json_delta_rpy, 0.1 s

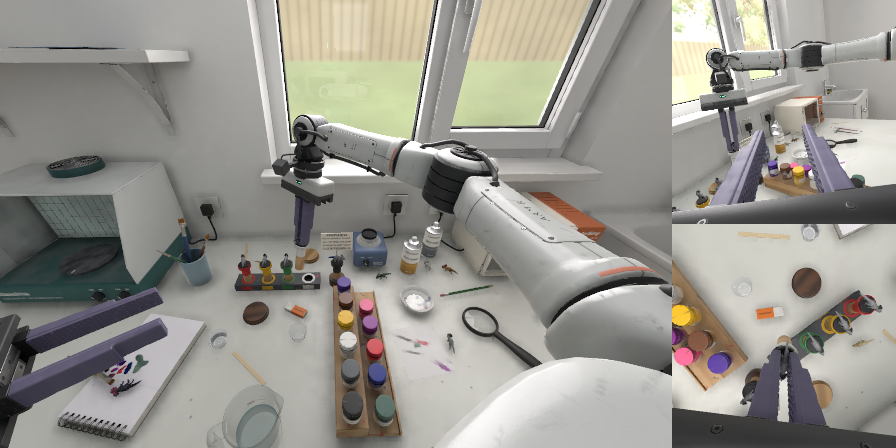R 604 -268 197, -2 18 -98, 98 21 2, 10. L 430 26 316, 0 -100 0, -100 0 0, 45. Base. Head -35 34. Camera 143 -51 579, 68 -47 -56, -57 -82 0

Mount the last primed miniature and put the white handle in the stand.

{"right": {"position": {"x": 6.1, "y": -5.3, "z": -13.1}, "rotation": {"roll": -2.8, "pitch": -0.6, "yaw": 8.1}, "grip": 0.00}}
